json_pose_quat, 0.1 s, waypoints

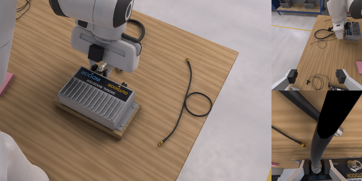R 429 -308 847, -46 -8 -88, 10 -99 4, 28. L 513 51 1084, 32 -67 -66, -93 -36 -9, 80. Camera 31 -690 1553, 47 31 -83, 58 -81 2
{"right": {"position": [0.429, -0.308, 0.847], "rotation": [0.033, 0.970, 0.042, -0.239], "gripper": 0.028}, "left": {"position": [0.513, 0.051, 1.084], "rotation": [0.196, 0.742, -0.531, 0.359], "gripper": 0.080}}

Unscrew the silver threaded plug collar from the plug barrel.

{"right": {"position": [0.429, -0.304, 0.847], "rotation": [0.279, 0.937, -0.013, -0.211]}, "left": {"position": [0.512, 0.051, 1.084]}}
